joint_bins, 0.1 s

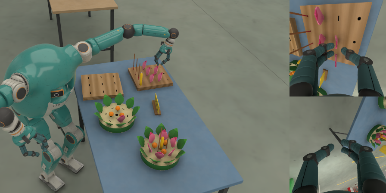R joints 35 97 27 101 111 -97 -46, 462 -403 1011, 27 30 -91, 22 90 37, 17, tips 0 -18 146, 12 16 146, -12 17 146. L joints 97 101 -81 45 -65 104 21, 392 668 882, -18 -22 -96, 57 77 -29, 16, tips 0 17 145, 12 -17 146, -12 -16 146. Torso joints 352. Base. Camera 1225 -843 2024, -40 65 -65, 81 58 8

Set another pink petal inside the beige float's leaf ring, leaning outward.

128 128 128 128 128 128 128 35 128 128 128 128 128 128 128 128 128 123 131 127 137 133 121 131 33 128 128 128 128 128 128 128 128 128 128 128 128 128
